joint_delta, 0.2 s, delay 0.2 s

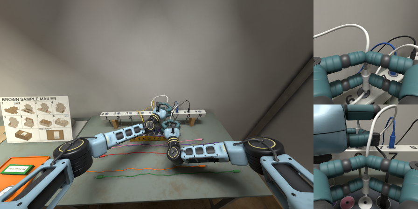R joints 69 30 -111 98 -32 -79 -153, 610 -99 923, 100 0 2, 0 -100 1, 0, tips 19 -5 108, 19 6 108, -19 11 107, -19 -11 107. L joints 66 10 -89 63 -55 -24 -144, 697 -93 981, 82 -57 2, -57 -82 -3, 0, tips 19 6 107, 19 -7 107, -19 -11 107, -19 11 107. Torso joints 678. Base. Camera 142 -3 1394, 81 -3 -59, -3 -100 0

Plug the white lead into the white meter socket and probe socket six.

R500499500500500500500501t500508494i500488490m500489492r500511492 L500476513434419530578500t500493494i500512490m500511493r500490492 B500500500
